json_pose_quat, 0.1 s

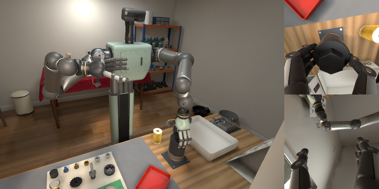R 505 -222 513, 33 94 -7, -92 34 20, 126, tips 0 -75 145, 23 74 147, 0 74 147, -23 74 147. L 647 42 141, 1 1 -100, -97 23 -1, 83, tips 0 51 145, 23 -46 147, 0 -50 146, -23 -43 146. Base. Camera 1136 -472 710, -80 44 -42, 46 88 5
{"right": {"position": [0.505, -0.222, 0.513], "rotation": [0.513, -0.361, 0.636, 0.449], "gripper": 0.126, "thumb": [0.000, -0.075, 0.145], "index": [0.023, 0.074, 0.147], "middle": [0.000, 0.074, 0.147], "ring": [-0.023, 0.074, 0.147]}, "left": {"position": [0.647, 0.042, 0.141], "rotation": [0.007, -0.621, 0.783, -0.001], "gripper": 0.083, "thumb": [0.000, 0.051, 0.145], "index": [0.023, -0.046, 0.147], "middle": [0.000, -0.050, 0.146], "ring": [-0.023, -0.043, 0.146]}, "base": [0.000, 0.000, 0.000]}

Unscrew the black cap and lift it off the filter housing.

{"right": {"position": [0.505, -0.222, 0.514]}, "left": {"position": [0.645, 0.040, 0.143], "rotation": [0.009, -0.787, 0.617, -0.002], "gripper": 0.069, "thumb": [0.000, 0.007, 0.135], "index": [0.023, -0.023, 0.144], "middle": [0.000, -0.027, 0.145], "ring": [-0.023, -0.019, 0.143]}}
